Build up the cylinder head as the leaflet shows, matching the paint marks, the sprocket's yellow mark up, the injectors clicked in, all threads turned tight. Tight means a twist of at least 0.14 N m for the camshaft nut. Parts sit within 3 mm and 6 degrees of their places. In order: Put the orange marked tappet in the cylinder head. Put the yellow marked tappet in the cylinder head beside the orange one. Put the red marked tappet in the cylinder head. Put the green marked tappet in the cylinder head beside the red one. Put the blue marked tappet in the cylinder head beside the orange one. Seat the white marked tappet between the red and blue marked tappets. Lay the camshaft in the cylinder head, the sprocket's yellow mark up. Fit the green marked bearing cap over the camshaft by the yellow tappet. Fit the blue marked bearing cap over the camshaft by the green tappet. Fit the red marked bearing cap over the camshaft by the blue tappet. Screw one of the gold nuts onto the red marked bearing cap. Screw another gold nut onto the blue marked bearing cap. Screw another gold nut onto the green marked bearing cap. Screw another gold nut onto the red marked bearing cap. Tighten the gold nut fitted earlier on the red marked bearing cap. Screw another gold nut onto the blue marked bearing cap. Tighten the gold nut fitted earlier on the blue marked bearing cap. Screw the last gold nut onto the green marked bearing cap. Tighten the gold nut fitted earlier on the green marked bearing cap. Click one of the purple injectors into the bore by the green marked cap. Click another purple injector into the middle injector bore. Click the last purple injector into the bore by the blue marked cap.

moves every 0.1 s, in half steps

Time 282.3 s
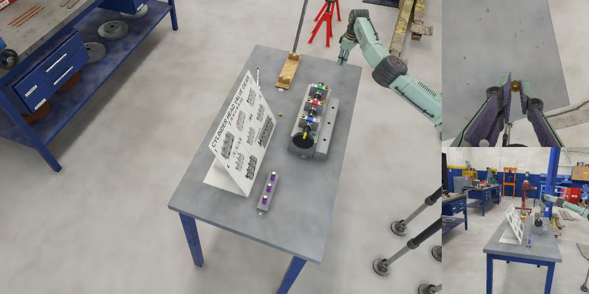C553 R649759581500600500566500576012e656701491

R456432416500448498500e456456418
R452434406499444498500e457466412
R451436402498442500500e457482412
R451438404498442500500
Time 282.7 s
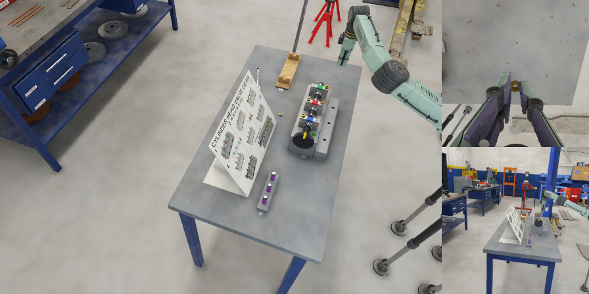C553 R639744562500600501531500595012e647693472

R447436401498440500500
R450438400499438498500e478482412
R450444400499438498500
R446454397498438500500
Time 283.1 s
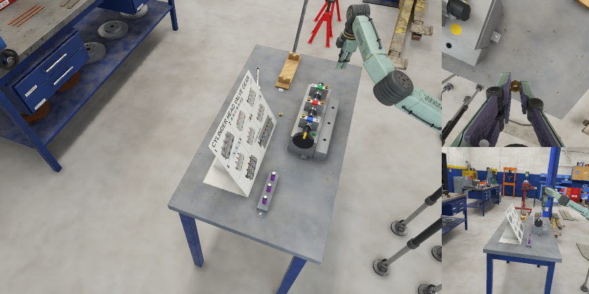C553 R629731540500600500486500599012e642688452

R445460394498436500500e492486412
R445470392500434500500e491500409
R442480390500432500500e497498407
R444490390498434500500e509490410
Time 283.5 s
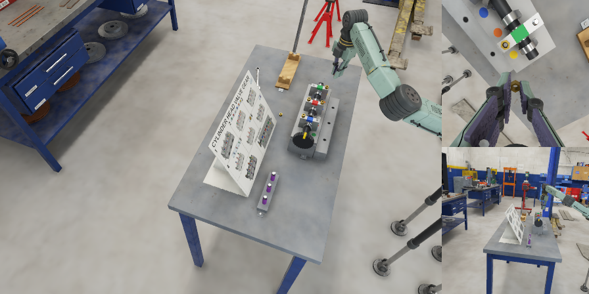C553 R617725517500600501442499581012e641687433

R442496388498432500500e514488413
R442498388498432500500e517490418
R442500388500434500500e520490423
R442500388500432500500e523492427
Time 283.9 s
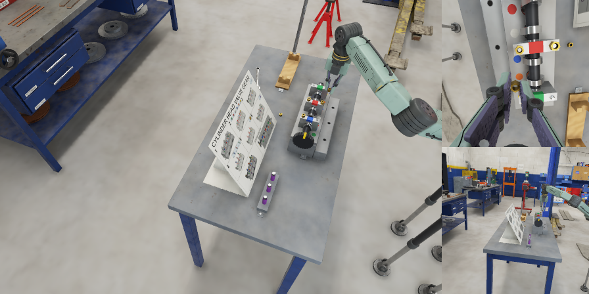C553 R607724496500600500412500548012e645684414

R442502390500432500500e523494436
R443506392500434500500e522496443
R448510399498440500500e522498452
R459520420498452500500
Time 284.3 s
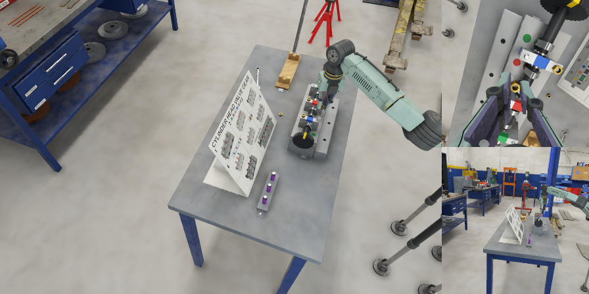C553 R593725469500600501400500495012e650684402

R477524451500470500500
R489518477
R496506493500496502500
hold
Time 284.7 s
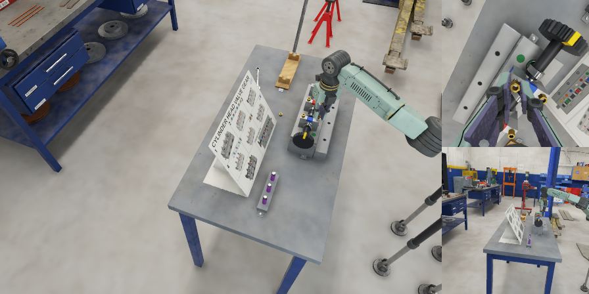C553 R590729463500600501402500481012e651685398

hold
R500506502
R499512504
R499516504
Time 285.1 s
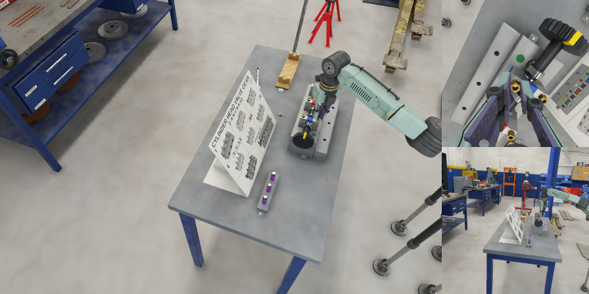C553 R590730463500600500402500481012e651685398

R501516502
hold
R500504500
hold
hold
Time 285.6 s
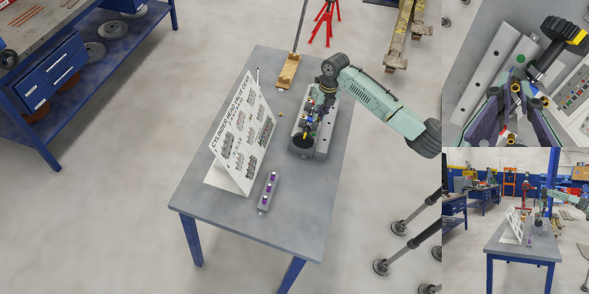C553 R590732463500600501402500481012e650686397

R500502500498548500500e493508503
R500502500498596500500
R500502500500616500500e486526497
R500502500500616498500
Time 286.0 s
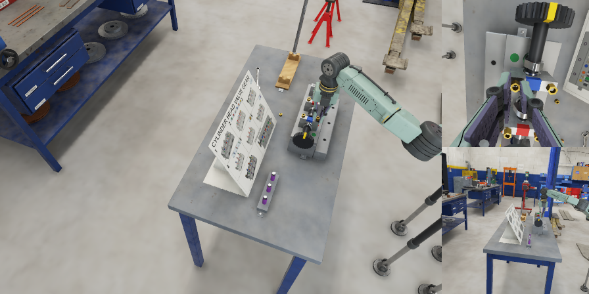C553 R590732463500600500406500535012e648690397

R500502500500616500500e488526499
R500502500500616500500
R500502500500614500500e490522500
R500502500500618500500
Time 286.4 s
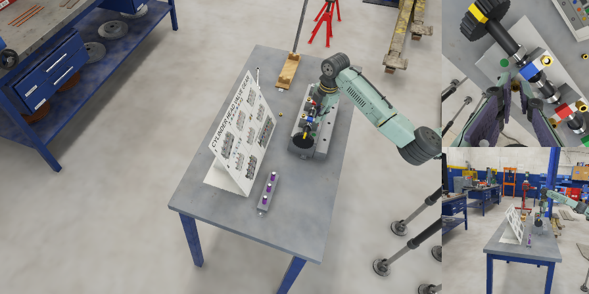C553 R590732463500600500464500593012e646695397

R498502500500618500500e492522500
R498502500498618500500
R498502500500616500500e500500500
R498502500500616500500e504490499
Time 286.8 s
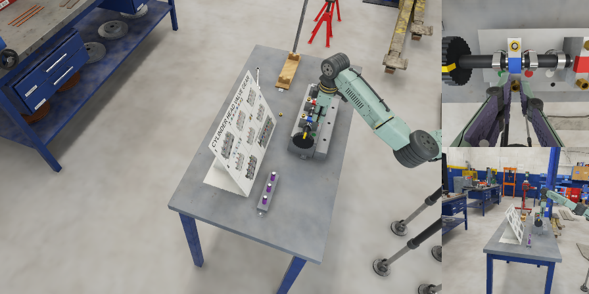C553 R590732463500600500549500587012e645698397

R498502501500614500500
R498502501500616500500e495508503
R500502502500614500500e502492500
R500502502500614500500e502496499
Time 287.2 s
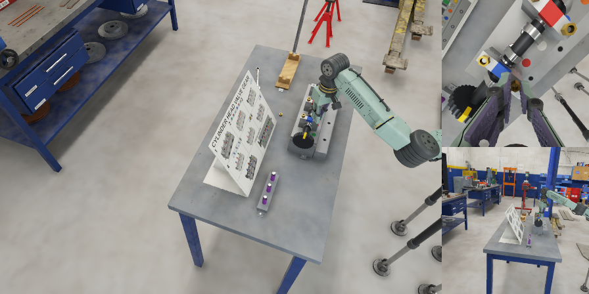C553 R590732463500600500595500532012e645698397

R500502502500616500500e498506500
R500502502500616500500e502496499
R500502502500616500500e502496499
R500502502500614500500
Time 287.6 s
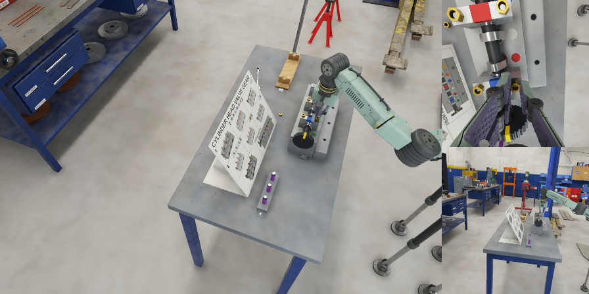C553 R590732463500600500580500440012e645698397

R500502502500614500500e500500500
R500502502500614500500e504490499
R500502502500618500500
R500502502500618500500e494518501
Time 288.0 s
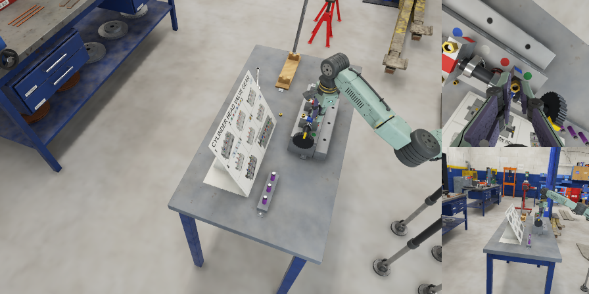C553 R590732463500600500507500400012e645699397

R501502502500616500500e498504500
R502502500500610500500e505490497
R500502500500566500500
R500502500500526500500
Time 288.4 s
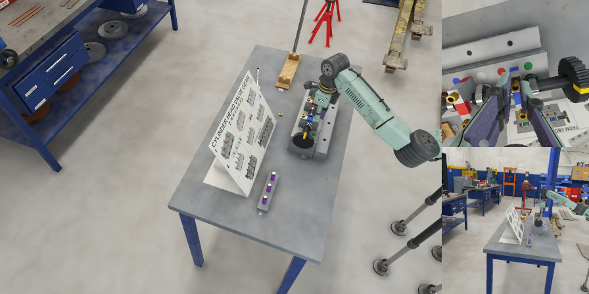C553 R590732463500600500440500420012e645698397

hold
hold
R500502500500498500510
R500502500500498500509
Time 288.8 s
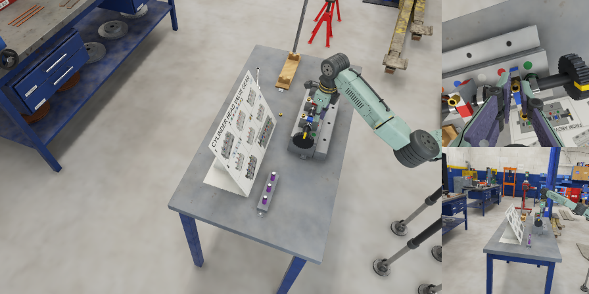C553 R590732463500600500438500421014e645699397

hold
hold
R500498500500492500500
R498498500500452500500e503486503
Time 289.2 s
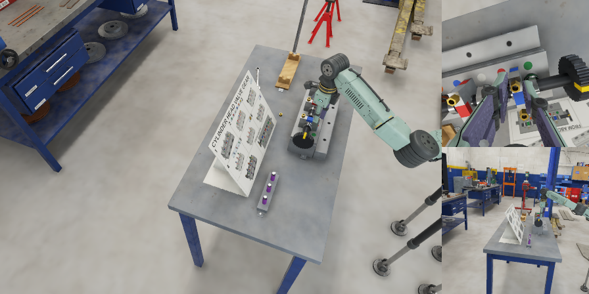C553 R590732463500600500440500420021e645699397

R496496499500410500500
R498496500500390500500e508476502
R500500498500386500500
R501500496500382500500e513474499
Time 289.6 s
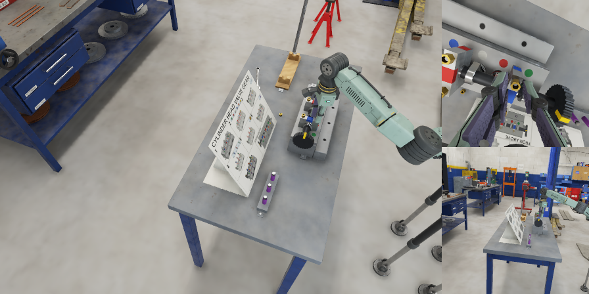C553 R589731463500600500510500401021e646694397

R501500496500382500500
R500498498500384500500e515472499
R502500499502384500500
R502500500502386500500e505494497
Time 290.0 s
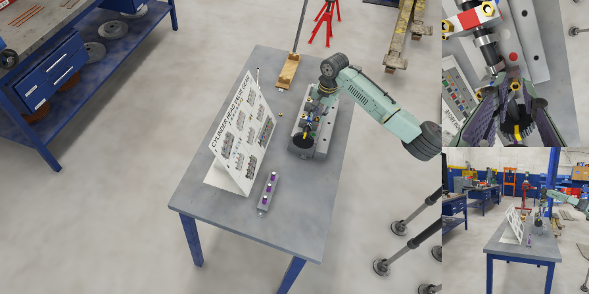C553 R590732462500600500582500443021e649689397

R502500500500382500500
R502500500500382500500
R504498501500386500500e500500498
R504500501500382500500
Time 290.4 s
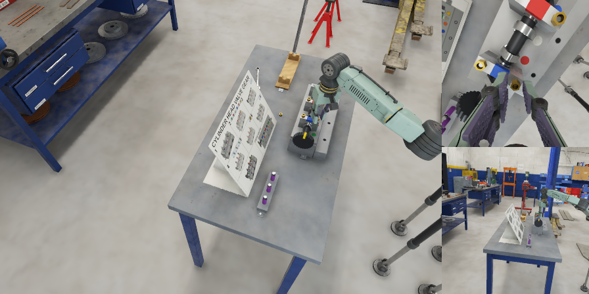C553 R590731462500600500597500525021e650688397

R501502502500384500500e496506499
R501500502500382500500
R501500504500382500500e498506501
R500500502500382500500
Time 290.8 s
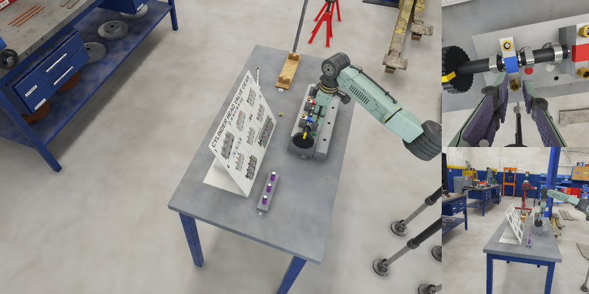C553 R591731463500600500544500590021e649689397

R500500502500384500500
R500498502500382500500e500500500
R499500504502382500500
R498502501500384500500e496508499
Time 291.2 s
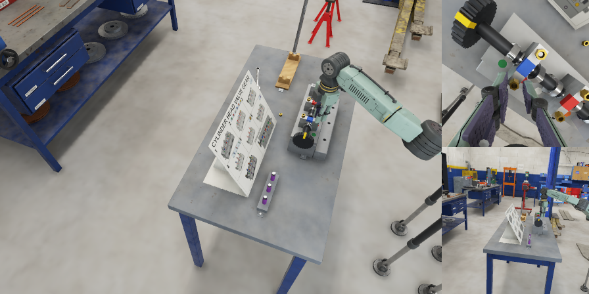C553 R590732464500600500461500592021e649688397

R498500501500382500500
R498500501500384500500e498504501
R498500500500390500486
R498500500500420500500
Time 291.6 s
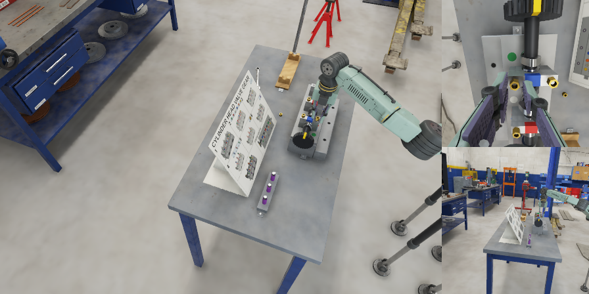C553 R590732464500600500405500532021e649689398

R498500500500460502500
R500500500500486500500
R498500501500504500500
R500500502500544500500
